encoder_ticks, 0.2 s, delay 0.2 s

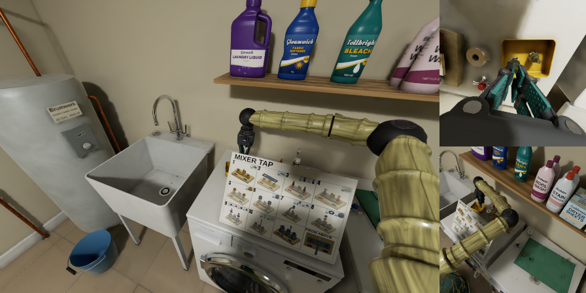R joints 104 43 73 95 -80 -82 76, 801 -217 955, 0 0 -100, 46 89 0, 7. Torso joints 610. Base. Camera 138 -10 1477, 83 -9 -56, -11 -99 0
3233,2540,2880,3125,1135,1110,2916,7,610,0,0,2048

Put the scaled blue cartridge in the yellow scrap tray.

3209,2539,2871,3126,1116,1135,2921,0,609,0,0,2048
